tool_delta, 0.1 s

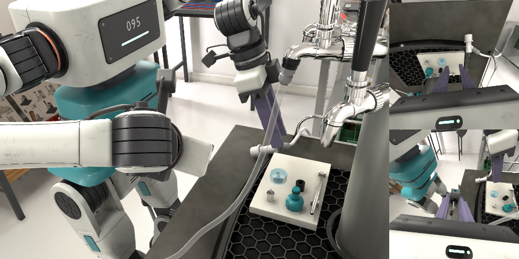R -51 362 497, 7 62 78, 94 22 -27, 26. L 144 401 586, 32 94 -11, 34 -1 94, 31. Base. Camera 1417, -4 54 84, 100 7 0

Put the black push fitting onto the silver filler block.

R498497496501504500474 L481461515501499500500
